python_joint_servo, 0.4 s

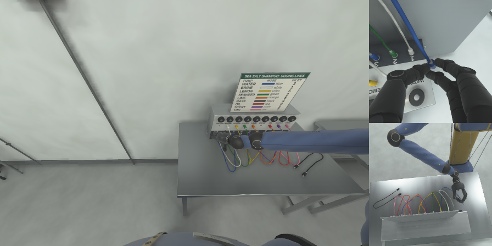R joints 78 62 -116 123 -3 -46 24, 756 -254 1039, 76 20 -62, -5 96 26, 0, tips 0 -12 176, 15 18 179, -15 -2 173. Torso joints 924. Base. Camera 138 -10 1745, 73 -1 -68, -1 -100 -1
arm.servo_j([1.366, 1.082, -2.020, 2.142, -0.044, -0.805, 0.420])
arm.gripper.move(0.000)
arm.move_thumb(0.000, -0.012, 0.176)
arm.move_index(0.015, 0.018, 0.179)
arm.move_middle(-0.015, -0.002, 0.173)
torso.move(0.924)
base.move(0.000, 0.000, 0.000)

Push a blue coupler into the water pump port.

arm.servo_j([1.378, 1.076, -1.977, 2.131, -0.205, -0.995, 0.682])
arm.move_thumb(0.000, 0.010, 0.165)
arm.move_index(0.015, -0.009, 0.167)
arm.move_middle(-0.015, -0.010, 0.169)
